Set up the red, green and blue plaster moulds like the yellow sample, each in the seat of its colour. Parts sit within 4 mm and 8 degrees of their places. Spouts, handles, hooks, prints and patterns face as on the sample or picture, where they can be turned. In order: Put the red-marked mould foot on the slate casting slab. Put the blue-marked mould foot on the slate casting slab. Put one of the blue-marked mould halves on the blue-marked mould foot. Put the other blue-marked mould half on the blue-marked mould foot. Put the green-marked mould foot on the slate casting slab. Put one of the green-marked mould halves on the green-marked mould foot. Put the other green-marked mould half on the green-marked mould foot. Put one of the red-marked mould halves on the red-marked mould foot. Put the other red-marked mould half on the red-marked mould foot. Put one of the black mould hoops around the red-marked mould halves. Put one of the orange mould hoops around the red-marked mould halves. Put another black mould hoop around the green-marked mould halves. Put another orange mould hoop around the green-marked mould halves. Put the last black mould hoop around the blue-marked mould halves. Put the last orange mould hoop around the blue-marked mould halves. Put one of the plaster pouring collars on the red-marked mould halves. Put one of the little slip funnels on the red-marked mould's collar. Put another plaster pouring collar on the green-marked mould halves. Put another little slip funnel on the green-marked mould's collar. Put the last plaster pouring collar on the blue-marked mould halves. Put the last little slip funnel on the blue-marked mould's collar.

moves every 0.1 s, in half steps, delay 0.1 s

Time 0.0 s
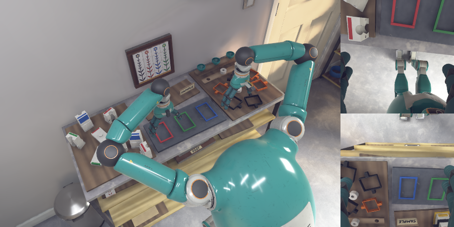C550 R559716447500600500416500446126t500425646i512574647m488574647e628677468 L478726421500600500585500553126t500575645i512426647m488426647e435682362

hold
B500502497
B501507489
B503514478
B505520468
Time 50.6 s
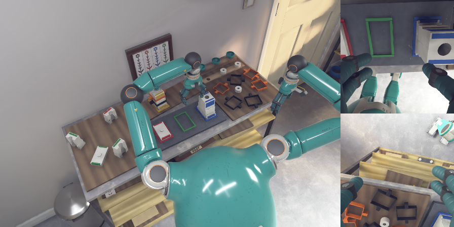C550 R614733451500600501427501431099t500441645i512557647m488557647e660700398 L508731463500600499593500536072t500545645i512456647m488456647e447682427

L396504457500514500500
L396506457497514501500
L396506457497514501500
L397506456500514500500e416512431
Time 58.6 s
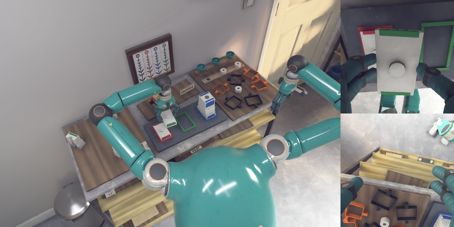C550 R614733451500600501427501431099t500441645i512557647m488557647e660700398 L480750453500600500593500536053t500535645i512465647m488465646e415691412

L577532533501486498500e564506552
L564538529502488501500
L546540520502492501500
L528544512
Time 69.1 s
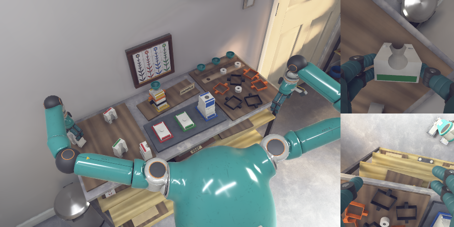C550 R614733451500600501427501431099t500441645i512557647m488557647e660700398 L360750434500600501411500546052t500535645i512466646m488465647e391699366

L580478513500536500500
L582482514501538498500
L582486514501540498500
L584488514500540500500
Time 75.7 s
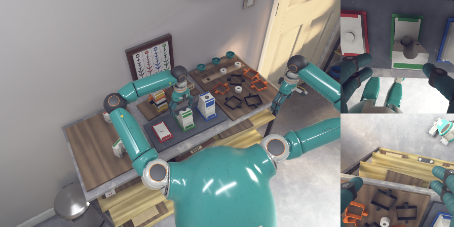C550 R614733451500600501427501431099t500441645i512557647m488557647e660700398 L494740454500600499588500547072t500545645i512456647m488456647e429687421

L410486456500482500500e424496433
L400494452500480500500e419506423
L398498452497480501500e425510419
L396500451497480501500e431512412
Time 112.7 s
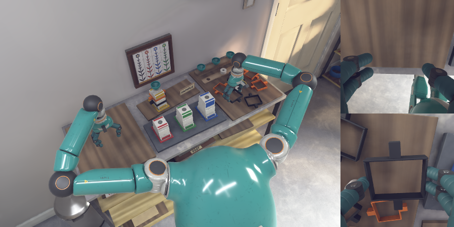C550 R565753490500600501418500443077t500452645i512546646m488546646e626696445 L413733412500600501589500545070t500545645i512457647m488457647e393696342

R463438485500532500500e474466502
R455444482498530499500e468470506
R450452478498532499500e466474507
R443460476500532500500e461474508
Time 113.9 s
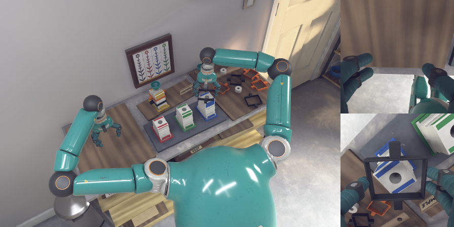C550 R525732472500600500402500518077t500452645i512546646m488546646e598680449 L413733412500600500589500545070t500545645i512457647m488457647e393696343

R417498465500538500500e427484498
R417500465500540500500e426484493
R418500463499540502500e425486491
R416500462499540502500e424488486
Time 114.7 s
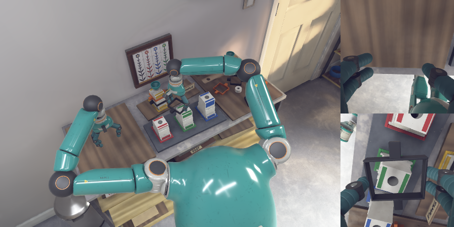C550 R489732456500600501427500569076t500452645i512546646m488546646e564674445 L413733412500600500589500545070t500545645i512457647m488457647e393696342

R421516464500538500500e420504468
R428524469500534500500e428510471
R439530475502528501500
R458538481501516503500
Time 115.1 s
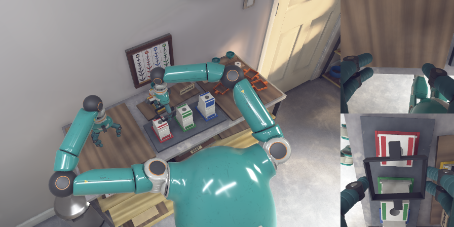C550 R473736449501600501449500586076t500452645i512546646m488546646e547675439 L412733412500600501589500545070t500545645i512457647m488457647e393696342

R474540489499506502500
R489536496
R496526499
R500514500502500501500
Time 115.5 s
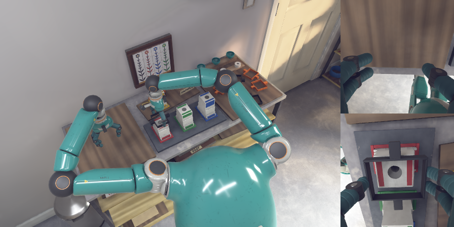C550 R468745447500600500453500588076t500452645i512546646m488546646e541680438 L413733412500600501589500545070t500545645i512457647m488457647e393696342

hold
R502500501
hold
hold
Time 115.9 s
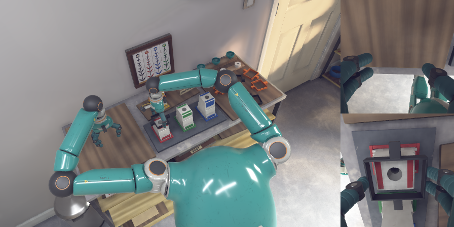C550 R468745447500600501453499588076t500452645i512546646m488546646e541680438 L413733412500600501589500545070t500545645i512457647m488457647e393696342

R499502496498500499500
R500504494497502497500
R499506496
R501506498
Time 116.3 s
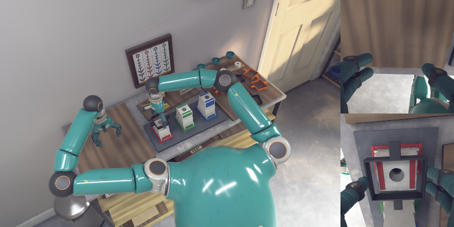C550 R468746446501600500454501589076t500452645i512546646m488546646e541680438 L413733412500600501589500545070t500545645i512457647m488457647e393696342

R500506500
R500508500
R500512500
R500514500
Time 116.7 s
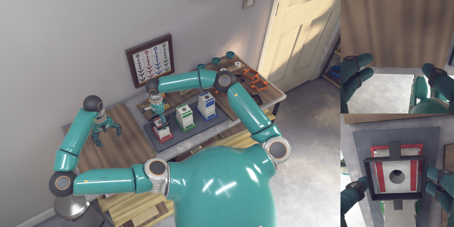C550 R468748446501600500454500589076t500452645i512546646m488546646e541681438 L413733412500600501589500545070t500545645i512457647m488457647e393696342

R502522501
R502532501
R502540501e497510503
R502542501
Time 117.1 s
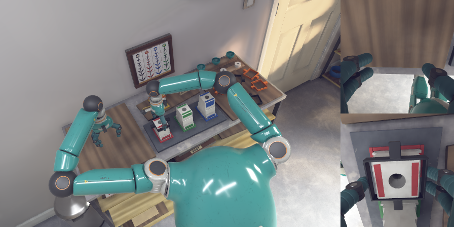C550 R468751446501600500454500589076t500452645i512546646m488546646e541682439 L413733412500600501589500545070t500545645i512457647m488457647e393696342

R502540501
R502542501
R502542501
R503538499
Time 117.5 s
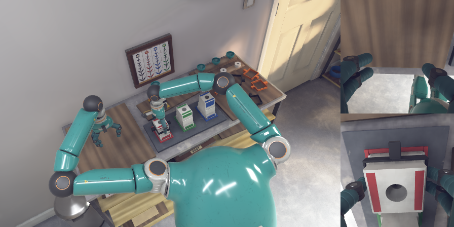C550 R468759446501600500454500589076t500452645i512546646m488546646e540685440 L413733412500600501589500545070t500545645i512457647m488457647e393696342

R503532499
R502526501
R502518501
hold
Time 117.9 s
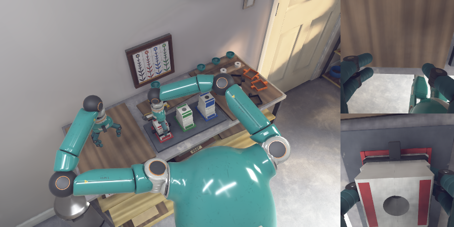C550 R468762446500600500454500589076t500452645i512546646m488546646e540687441 L413733412500600501589500545070t500545645i512457647m488457647e393696342

R502508501
R503500499
R503500499
hold
hold
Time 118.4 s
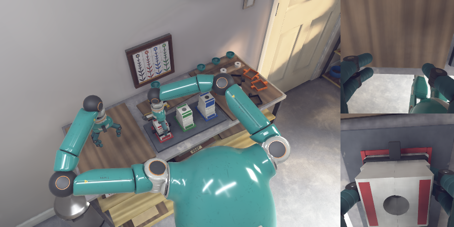C550 R468762446501600500454500589076t500452645i512546646m488546646e540687441 L413733412500600501589500545070t500545645i512457647m488457647e393696343

R500500500t500513500i500489500m500489500
Rt500499500i500499500m500499500
Rt500499500i500501500m500501500
Rt500498500i500503500m500503500
Rt500497500i500504500m500504500
Rt500493500i500508500m500508500
Rt500494500
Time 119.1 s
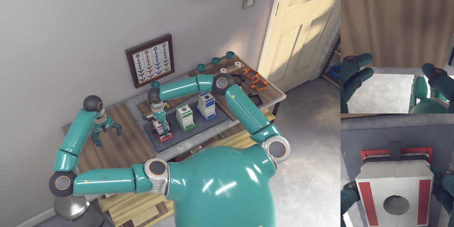C550 R468762446501600500454501589084t500448645i512549647m488549647e540687441 L413733412500600501589500545070t500545645i512457647m488457647e393696342

hold
Rt500499500i500501500
hold
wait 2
R500484500
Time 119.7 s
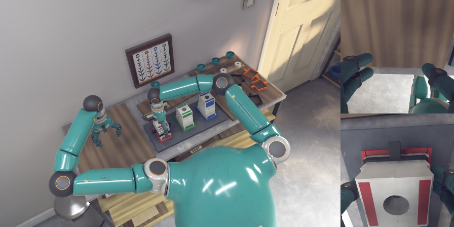C550 R468762446501600500454501589094t500444645i512555647m488555647e540687441 L413733412500600501589500545070t500545645i512457647m488457647e393696342

R500458500
R502436501e506470487
R502428501e506466483
R507432505e509468486
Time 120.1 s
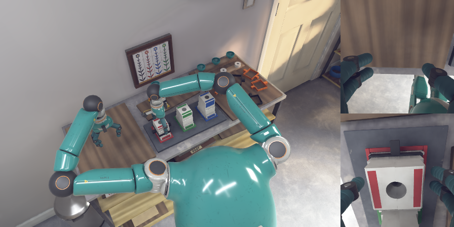C550 R468754446501600500454501589094t500444645i512555647m488555647e541683439 L413733412500600501589500545070t500545645i512457647m488457647e393696343

R514440513
R526450524500498500500
R539460533500496500500
R553466544500494500500
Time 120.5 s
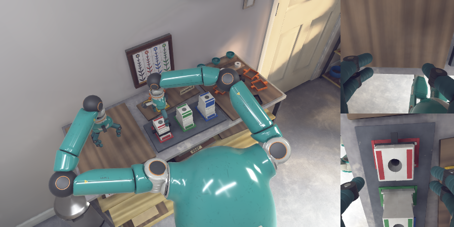C550 R471741449501600500453500588094t500444645i512555647m488555647e544678438 L413733412500600501589500545070t500545645i512457647m488457647e393696342

R566474555500494500500
R575482564500494500500e565490525
R582490569500492500500e570494524
R586496570500492500500e570500524
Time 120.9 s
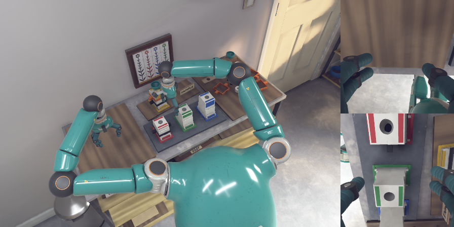C550 R484735460500600500450500586094t500444645i512555647m488555647e557675443 L413733412500600501589500545070t500545645i512457647m488457647e393696342

R585502572501494498500e568510524
R585502572501494498500e565512520
R585504572500492500500e562512517
R585502572500492500500e559512512
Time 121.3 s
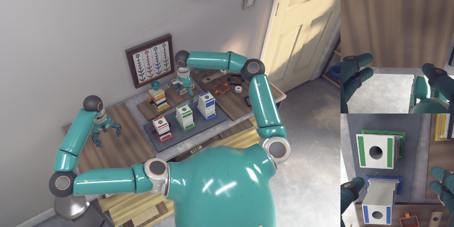C550 R503734475501600500445500584094t500444645i512555647m488555647e572677448 L413733412500600501589500545070t500545645i512457647m488457647e393696342

R587502573500492500500e555516513
R587502573500492500500e549516511
R587504573501494498500e542516508
R584508569501494498500e537522509
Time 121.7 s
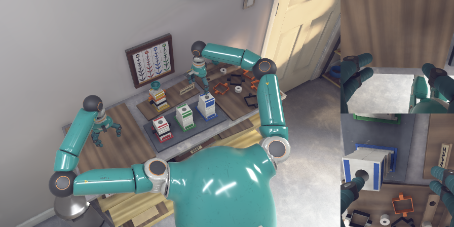C550 R521735491500600500440500580094t500444645i512555647m488555647e584680451 L413733412500600501589500545070t500545645i512457647m488457647e393696342

R581514566502492501500e535522510
R574518562502492501500e526520509
R567524557501494498500
R559532550501496498500
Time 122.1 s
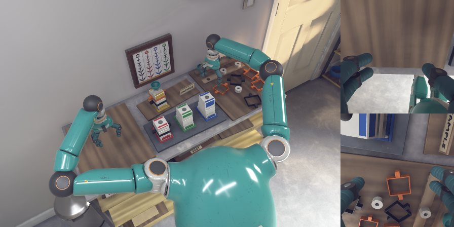C550 R538737505500600500436500577094t500444645i512555647m488555647e591684453 L413733412500600501589500545070t500545645i512457647m488457647e393696342

R551540543500496500500
R544548537502494501500
R536556530502494501500
R528562523500496500500
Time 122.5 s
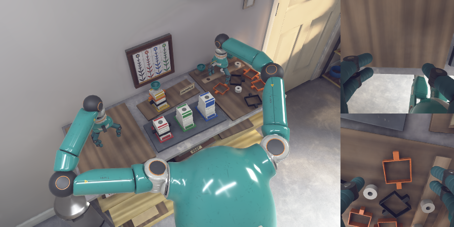C550 R550746515500600500433500574094t500444645i512555647m488555647e594691455 L413733412500600501589500545070t500545645i512457647m488457647e393696342

R521568518500496500500e506526508
R513566511
R505556504
R502538501
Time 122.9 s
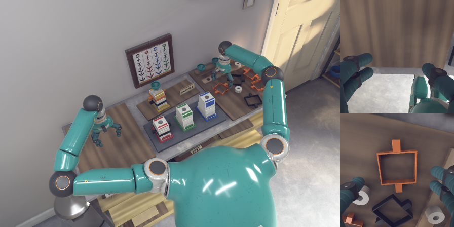C550 R554760519500600500431500572094t500444645i512555647m488555647e596697457 L413733412500600501589500545070t500545645i512457647m488457647e393696342

R500516500
hold
hold
R497512501t500503500i500498500m500498500
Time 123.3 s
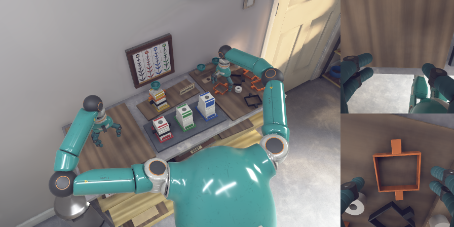C550 R555765519500600500431499572094t500444645i512555647m488555647e597699458 L413733412500600501589500545070t500545645i512457647m488457647e393696342

R496524501501498498500t500510501i500493501m500493501
R496526501t500504500i500498500m500498500
R497518501t500509500i500493500m500493500
R500510500t500498500i500499500m500499500
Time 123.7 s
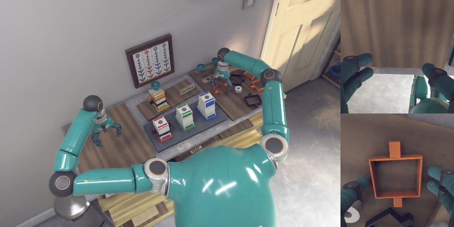C550 R554769519501600501430500572084t500450646i512551647m488552647e596701458 L413733412500600501589500545070t500545645i512457647m488457647e393696342

Rt500496500i500501500m500501500
Rt500495500i500503500
hold
Rt500505500i500496500m500496500
Rt500507500
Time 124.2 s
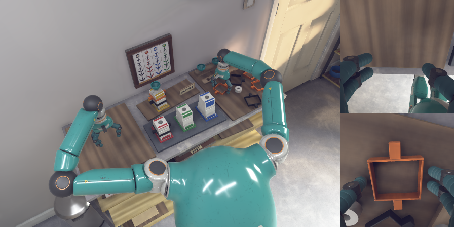C550 R554770519501600501430500572087t500447646i512551647m488552647e596702459 L413733412500600501589500545070t500545645i512457647m488457647e393696342

hold
Rt500503500i500496500m500496500
Ri500496500m500496500
Ri500496500m500495500
Rt500502500i500495500m500495500
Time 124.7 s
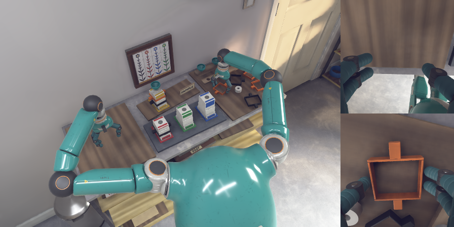C550 R554770519501600501430500572075t500454646i512546647m488546647e596702459 L413733412500600501589500545070t500545645i512457647m488457647e393696342

Rt500503500i500495500m500495500
Rt500503500i500495500m500495500
Rt500498500i500500499m500500499
Rt500509499i500494499m500494499
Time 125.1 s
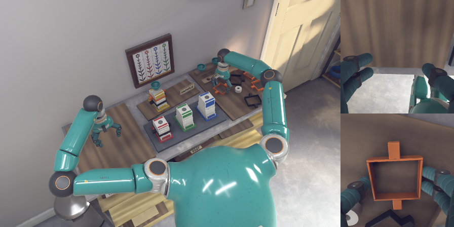C550 R554770519501600501430500572070t500454646i512541647m488541647e596702458 L413733412500600501589500545070t500545645i512457647m488457647e393696342

Rt500519497i500487498m500487498
Rt500527495i500481497m500482497
Rm500481498
R500496500t500526495i500478497m500479497
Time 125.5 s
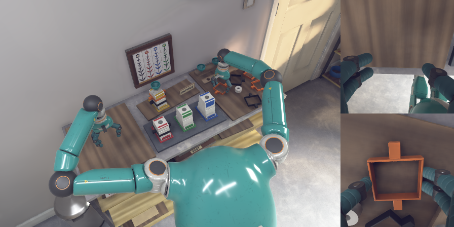C550 R554770519501600501430500572067t500457645i512541646m488541646e596702459 L413733412500600501589500545070t500545645i512457647m488457647e393696342

R498486499
R496474499i500479497
R489460496
R479450495500502500500
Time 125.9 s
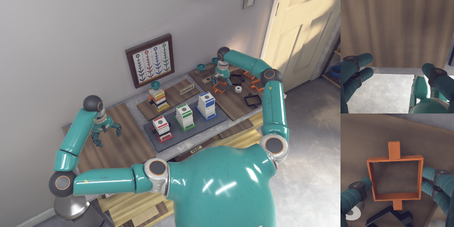C550 R553766519501600501430500572066t500457645i512540646m488540646e596701458 L413733412500600501589500545070t500545645i512457647m488457647e393696342

R463448489498504499500
R450452485500506500500e468472495
R436456478500506500500e460470494
R424460469500506500500
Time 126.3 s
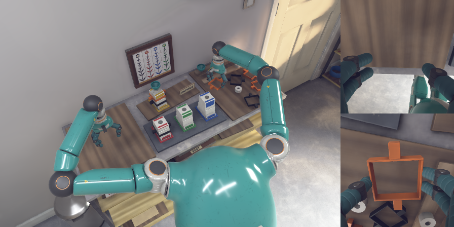C550 R545755517500600501433500574066t500457645i512540646m488540646e591696457 L413733412500600501589500545070t500545645i512457647m488457647e393696342

R413464463500506500500
R409468458499508502500
R406472453499508502500
R406476446500508500500e443478488
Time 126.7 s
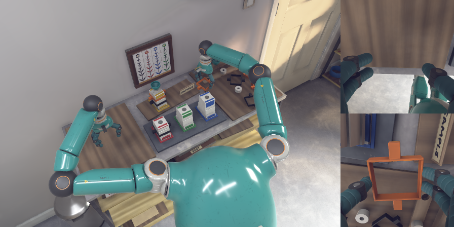C550 R526748508500600500437500577066t500457645i512540646m488540646e581691456 L413733412500600501589500545070t500545645i512457647m488457647e393696343

R408476442500506500500e442474484
R409478439500506500500
R414480436499508502500
R416480431499508502500
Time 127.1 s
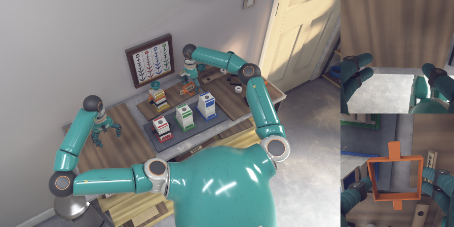C550 R507743495501600501441500580066t500457645i512540646m488540646e569687453 L413733412500600501589500545070t500545645i512457647m488457647e393696342

R421478428500508500500
R423478424500508500500e448478473
R426480421500508500500e449476470
R431482419499508502500e455480472
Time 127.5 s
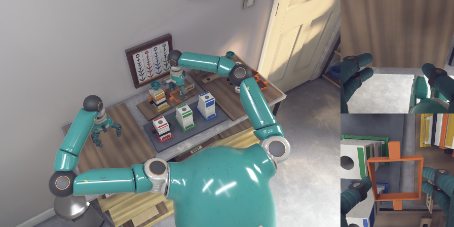C550 R488738477501600501446500584066t500457645i512540646m488540646e556682447 L413733412500600501589500545070t500545645i512457647m488457647e393696342

R433486413499506502500e456482470
R437488412500506500500
R445494415500508500500
R455502423
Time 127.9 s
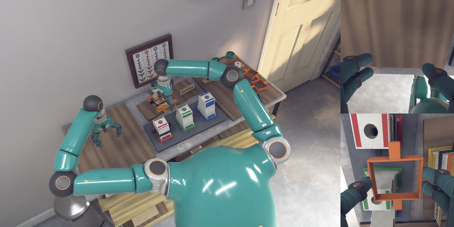C550 R476735461501600501450499587066t500457645i512540646m488540646e549679442 L413733412500600501589500545070t500545645i512457647m488457647e393696343

R463512436497504501500
R472520448497504501500
R481530464e484500490
R488534479
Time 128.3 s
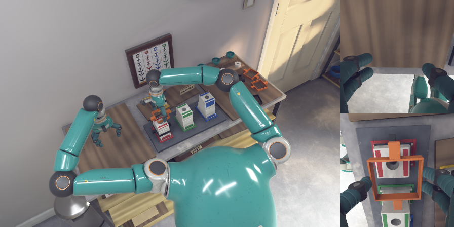C550 R469739448500600500453500588066t500457645i512540646m488540646e543679438 L413733412500600501589500545070t500545645i512457647m488457647e393696343

R495532490
R499524497500500500500
R502514501
hold
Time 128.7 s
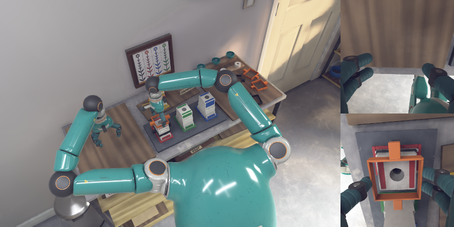C550 R468745446500600500453500588066t500457645i512540646m488540646e541680438 L413733412500600501589500545070t500545645i512457647m488457647e393696343

R499500502
hold
hold
R500504500501500498500
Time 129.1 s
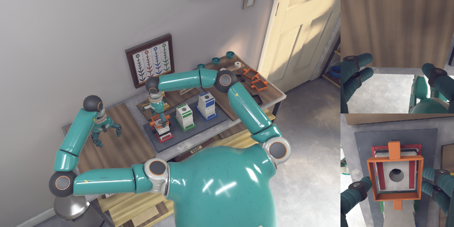C550 R467745446500600500453500588066t500457645i512540646m488540646e541680438 L413733412500600501589500545070t500545645i512457647m488457647e393696343

R502506501
R502508501503502499500
R500506500
R500506500500500500500
